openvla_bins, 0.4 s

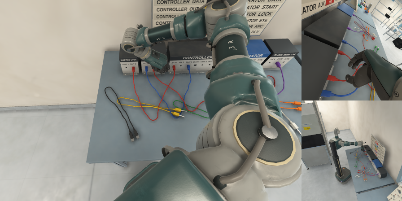R 44 -162 715, 7 38 92, 99 9 -11, 24, tips 15 27 124, 24 66 125, 6 66 125, -10 41 66, -22 38 59. Base. Head -37 60. Camera 1440, 0 -49 -87

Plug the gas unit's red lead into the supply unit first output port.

206 155 111 128 164 192 63 128 128 128 128 128 128 128 128 128 128 128 128 128 128 128 128 128 128 128 128
